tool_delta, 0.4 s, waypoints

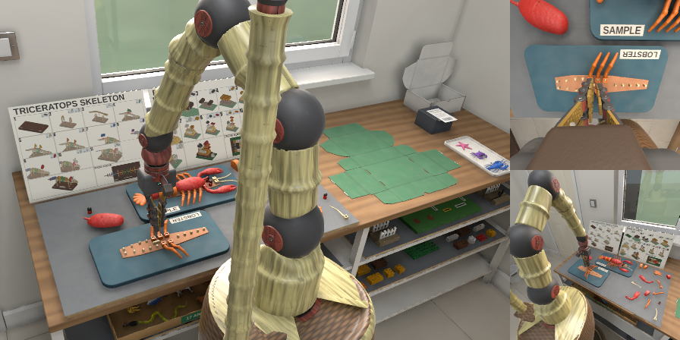R -192 901 1043, -1 100 0, 85 1 53, 6. Base. Camera 1000, 5 56 83, 100 -9 0

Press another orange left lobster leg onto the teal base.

R507652493500500452520 B500500500
